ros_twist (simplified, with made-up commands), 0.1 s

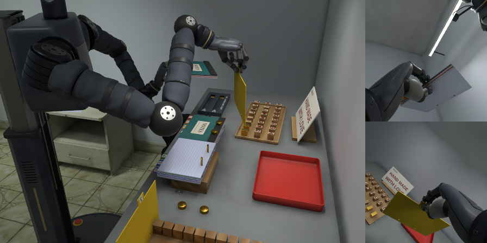R 616 -52 1103, 37 -2 -93, 93 -4 37, 0, tips 16 44 123, 24 54 125, 6 54 125, -10 43 56, -22 42 51. L 463 280 1007, 99 9 13, 13 0 -99, 8, tips 15 -31 124, 24 -53 125, 6 -54 125, -10 -43 56, -22 -42 51. Base. Camera 353 -1067 1433, 7 89 -45, 100 -9 -2

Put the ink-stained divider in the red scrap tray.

right_twist: {linear: {x: 0.155, y: -0.158, z: -0.080}, angular: {x: 0.00, y: -0.01, z: -0.33}}
right_gripper: {position: 0.000}
right_thumb: {thumb_x: 0.000, thumb_y: 0.000, thumb_z: 0.000}
right_index: {index_x: 0.000, index_y: 0.000, index_z: 0.000}
right_middle: {middle_x: 0.000, middle_y: 0.000, middle_z: 0.000}
right_ring: {ring_x: 0.000, ring_y: 0.000, ring_z: 0.000}
right_little: {little_x: 0.000, little_y: 0.000, little_z: 0.000}
left_twist: {linear: {x: 0.000, y: 0.000, z: 0.000}, angular: {x: 0.00, y: 0.00, z: 0.00}}
left_gripper: {position: 0.000}
left_thumb: {thumb_x: 0.000, thumb_y: 0.000, thumb_z: 0.000}
left_index: {index_x: 0.000, index_y: 0.000, index_z: 0.000}
left_middle: {middle_x: 0.000, middle_y: 0.000, middle_z: 0.000}
left_ring: {ring_x: 0.000, ring_y: 0.000, ring_z: 0.000}
left_little: {little_x: 0.000, little_y: 0.000, little_z: 0.000}
cmd_vel: {linear: {x: 0.000, y: 0.000}, angular: {z: 0.00}}
